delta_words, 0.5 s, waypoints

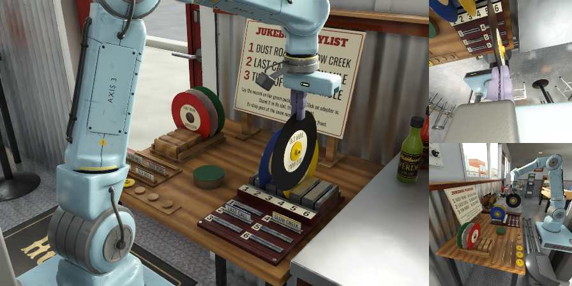R 158 333 811, 0 100 -1, 75 -1 -66, 1. Base. Camera 647, -1 44 90, 100 3 0

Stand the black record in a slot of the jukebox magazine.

R right 97 down 80 away 111 tipaway 0 close 1 B500500500
